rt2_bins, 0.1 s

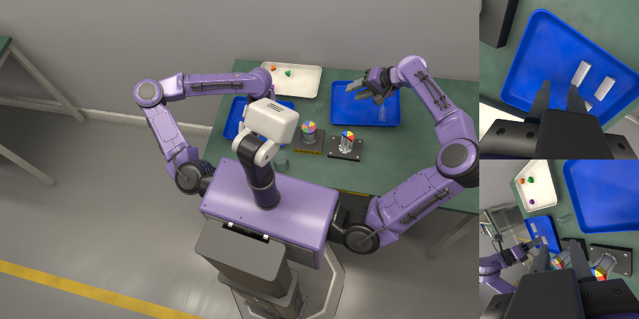R 522 -110 176, 0 71 -70, 0 -70 -71, 34. L 414 172 64, 1 0 -100, -47 88 0, 30. Base. Camera -252 -227 1257, 35 31 -88, 37 -91 -17

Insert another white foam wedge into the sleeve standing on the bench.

0 128 128 128 128 128 128 163 125 133 123 128 128 121 175 128 128 128
